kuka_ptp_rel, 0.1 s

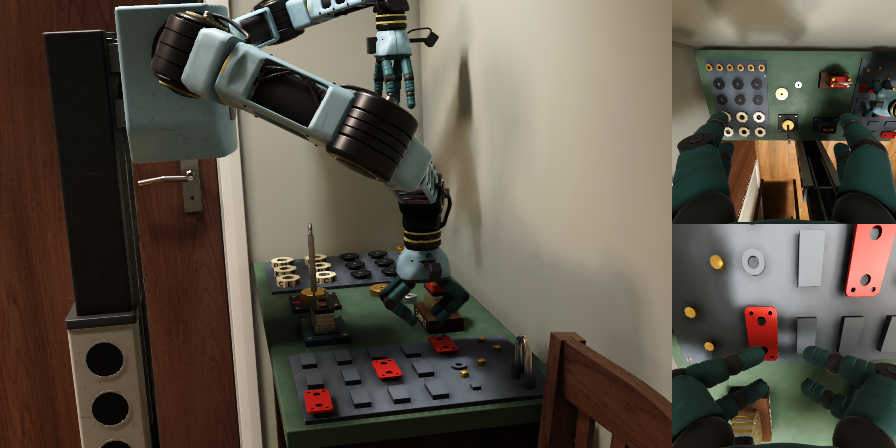R joints 64 35 -101 97 64 -69 -110, 407 -118 847, -1 0 -100, -100 1 1, 32, tips 19 -24 109, 19 24 109, -19 24 109, -19 -24 109. L joints 110 55 -94 108 -75 98 -36, 442 215 1193, 0 0 -100, 0 -100 0, 112, tips 19 66 131, 19 -66 131, -19 -66 131, -19 66 131. Torso joints 813. Base. Camera 99 -1387 1305, 13 97 -21, 99 -14 -5

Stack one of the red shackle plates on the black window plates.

R: PTP_REL {A1 -0.14, A2 -0.10, A3 -0.07, A4 -0.95, A5 0.20, A6 0.48, A7 -0.77}
